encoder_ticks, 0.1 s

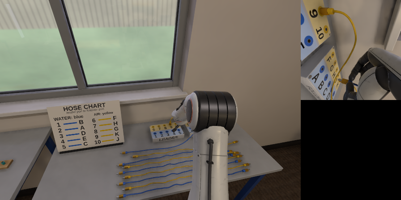R joints 14 30 107 -124 39 60, 691 -329 120, -2 -81 -58, 100 -3 1, 0, tips 25 51 156, 26 78 158, 10 64 89, -14 61 79, -31 60 72. Torso joints 469. Base. Camera 30 140 774, 82 -15 -56, -18 -98 0
2210,2389,3269,635,2492,2725,0,25,51,156,26,78,158,10,64,89,-14,61,79,-31,60,72,469,0,0,2048

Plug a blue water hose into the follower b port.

2208,2418,3267,611,2507,2742,0,28,75,143,31,56,144,10,64,89,-14,62,79,-31,60,72,469,0,0,2048
